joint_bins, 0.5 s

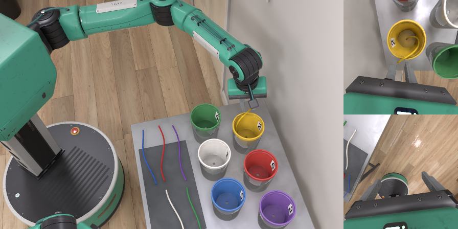R joints 92 41 -72 87 -90 109 -133, 644 -257 994, 0 0 -100, 0 -100 0, 110. L joints 98 40 -90 62 87 -93 -38, 761 387 952, 11 6 -99, -86 -50 -13, 22. Torso joints 507. Camera 1005 -273 1996, -35 41 -84, 83 56 -7

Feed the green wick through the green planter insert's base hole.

128 128 128 128 128 128 128 255 133 113 128 127 143 114 144 50 129
